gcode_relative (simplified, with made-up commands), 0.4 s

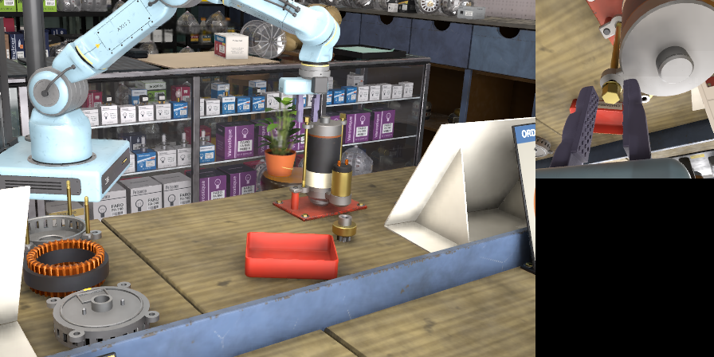R 679 -117 227, -1 0 -100, 94 35 -1, 24. Base. Camera 615 -1601 527, -2 96 -29, 100 3 3

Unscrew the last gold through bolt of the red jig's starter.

G91 G1 X-1.9 Y-8.0 Z0.2 A-0.2 B-0.4 C-48.3 S24.9
